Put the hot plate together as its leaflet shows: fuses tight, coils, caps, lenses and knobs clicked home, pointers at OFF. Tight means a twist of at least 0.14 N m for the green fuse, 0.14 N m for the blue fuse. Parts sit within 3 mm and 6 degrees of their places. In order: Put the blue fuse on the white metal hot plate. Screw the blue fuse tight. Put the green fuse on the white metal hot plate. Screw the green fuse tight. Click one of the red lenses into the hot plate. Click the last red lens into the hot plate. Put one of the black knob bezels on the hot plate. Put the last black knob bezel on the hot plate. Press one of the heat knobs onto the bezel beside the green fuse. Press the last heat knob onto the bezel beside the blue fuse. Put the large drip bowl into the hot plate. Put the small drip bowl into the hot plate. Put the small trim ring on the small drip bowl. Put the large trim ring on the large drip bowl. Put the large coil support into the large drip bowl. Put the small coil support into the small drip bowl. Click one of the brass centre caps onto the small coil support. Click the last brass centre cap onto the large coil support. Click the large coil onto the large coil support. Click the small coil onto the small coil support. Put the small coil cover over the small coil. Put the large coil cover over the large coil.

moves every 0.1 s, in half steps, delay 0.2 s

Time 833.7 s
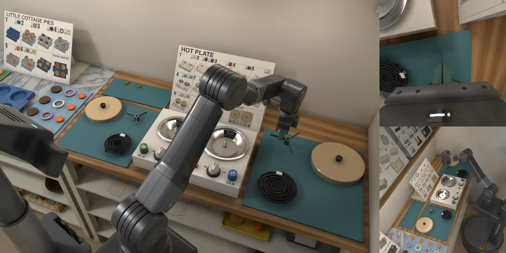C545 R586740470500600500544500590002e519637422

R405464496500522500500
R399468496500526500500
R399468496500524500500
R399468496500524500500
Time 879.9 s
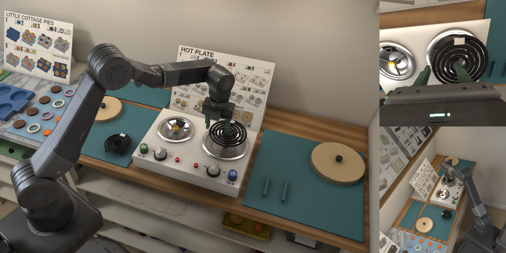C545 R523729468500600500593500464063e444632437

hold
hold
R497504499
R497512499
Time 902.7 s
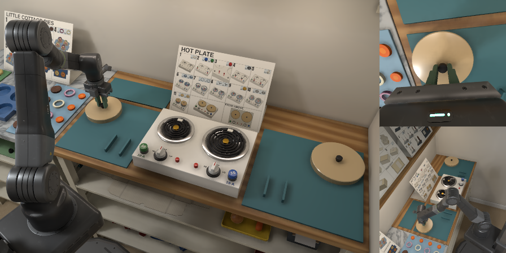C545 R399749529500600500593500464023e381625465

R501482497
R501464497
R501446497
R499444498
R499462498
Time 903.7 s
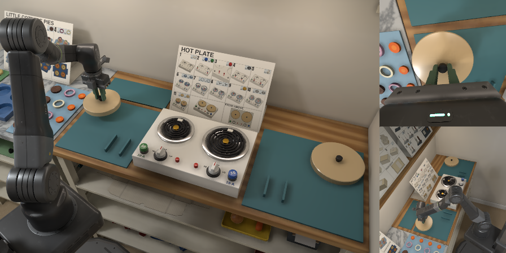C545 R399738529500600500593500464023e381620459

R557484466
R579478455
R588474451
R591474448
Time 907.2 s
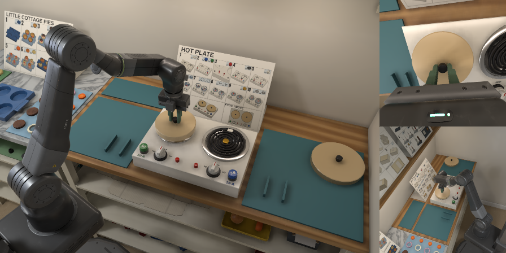C545 R484729483500600500593500464023e421618439

R497518499
R499514498
R499508498
hold
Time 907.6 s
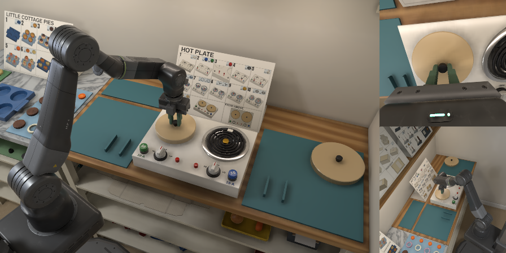C545 R484733483500600500593500464023e422619440

hold
R497498499
R497496499500500500515
R497496499500500500511
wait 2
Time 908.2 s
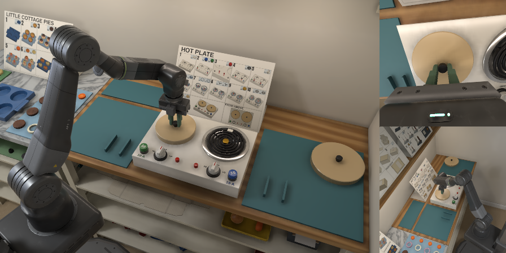C545 R483733483500600500593500464038e422619440

hold
hold
hold
hold
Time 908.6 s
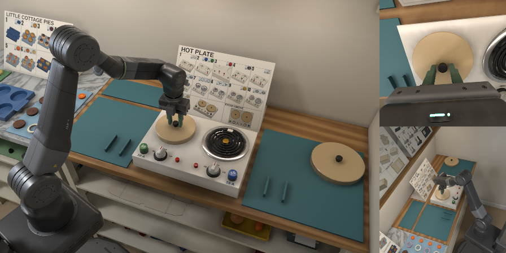C545 R483733483500600500593500464034e422619440

R499476498
R499456498
R499464498
hold
hold
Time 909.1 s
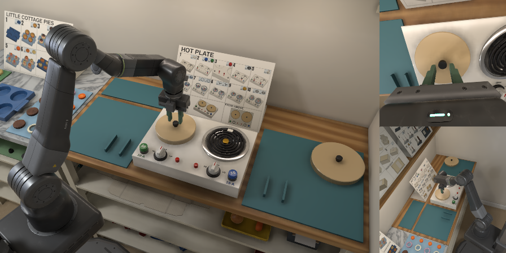C545 R483727483500600500593500464034e420617438

hold
R497498499
B501496500
B503489500
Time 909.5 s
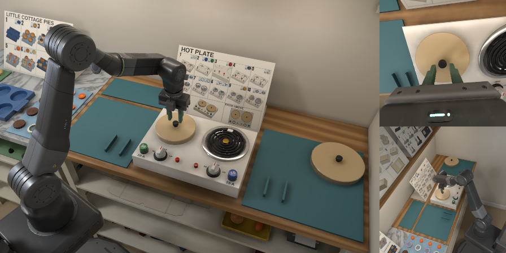C545 R484727483500600500593500464034e420617438

B506480500
B509473500
B511465500
B513459500
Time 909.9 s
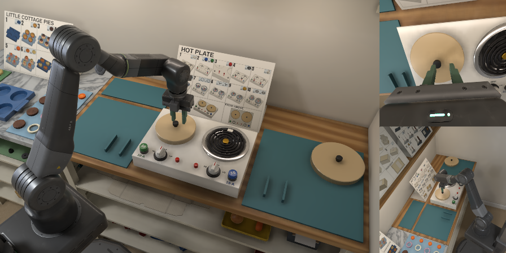C545 R492727479500600500593500464034e427617436

B514452500
B516447500
B518442500
B519438500
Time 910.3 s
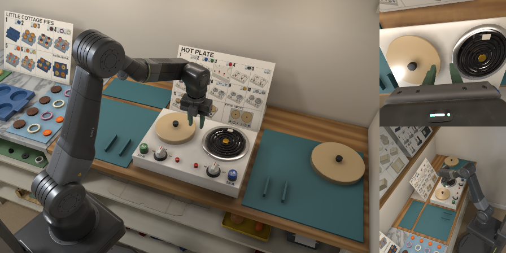C545 R510727473500600500593500464034e446617428

B520435500
B521432500
B521431500
B521431500
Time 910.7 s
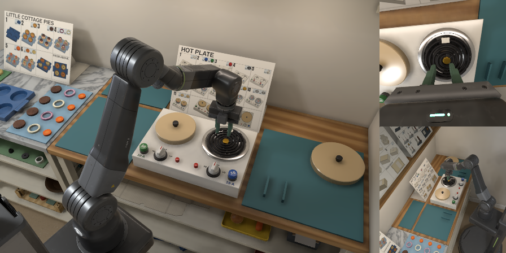C545 R540727461500600500593500464034e473617418

B521432499
B521433499
B520435500
B518439500
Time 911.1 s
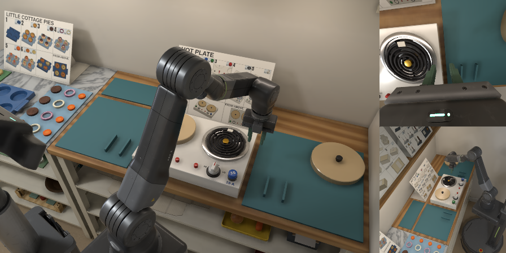C545 R566727451500600500593500464034e502617406

B517444500
B516449500
B514455500
B512461500
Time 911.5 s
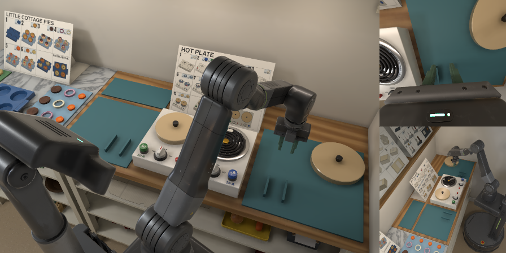C545 R590727441500600500593500464034e526617397

B509468500
B507475500
B505484500
B503492500
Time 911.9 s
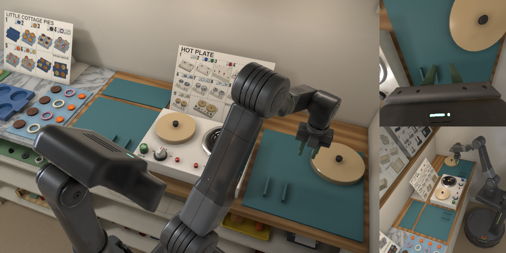C545 R603727436500600500593500464034e540617391

hold
hold
hold
hold
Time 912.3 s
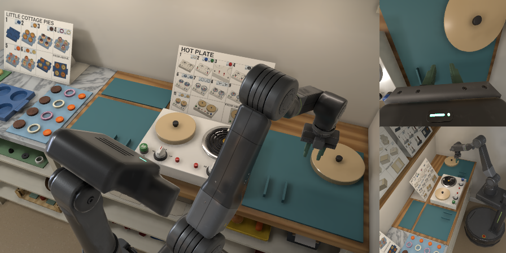C545 R605727435500600500593500464034e542617391

R528502510500500500504
R557506522
R578512531
R585512534
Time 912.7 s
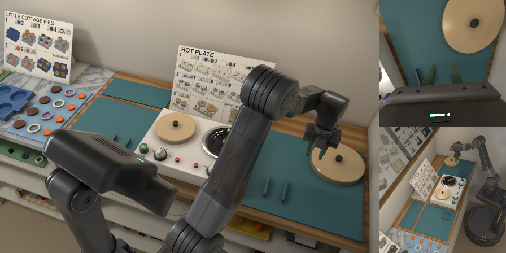C545 R613728439500600500593500464034e546620393

R588512535
R587516533
R579530530
R566544525
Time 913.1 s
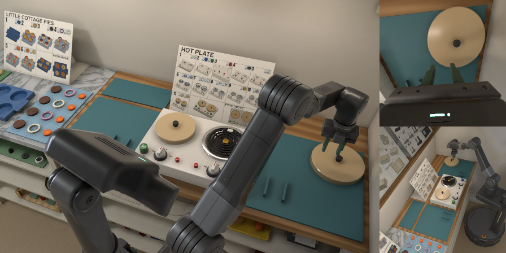C545 R630731445499600500593501464038e559633401

R537548517
R511542506
R497524499
hold
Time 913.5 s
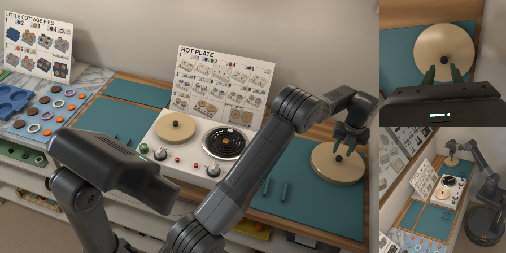C545 R639741449499600500593501464038e567644406

hold
hold
R503510503
R509520505
R508526503
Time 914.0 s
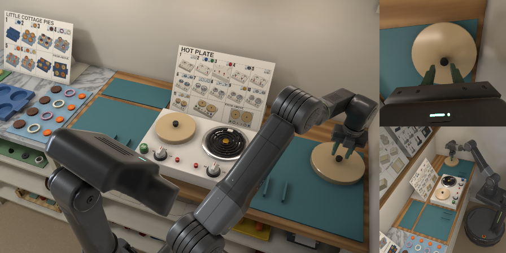C545 R639742449500600500593500464038e567645406

R503522501
R497518499
R497514499
hold
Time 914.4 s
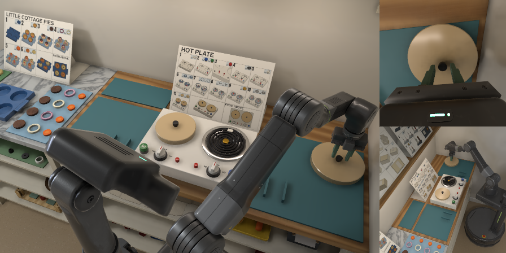C545 R641748450500600500593500464038e569648407

hold
R497498499500500500462
hold
hold
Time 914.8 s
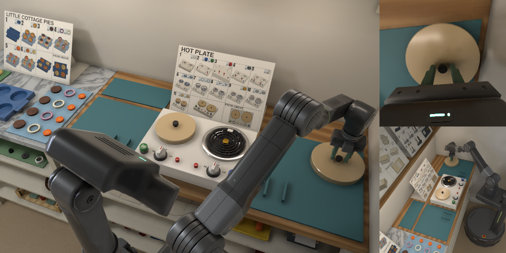C545 R641749450499600500593500464038e569648408

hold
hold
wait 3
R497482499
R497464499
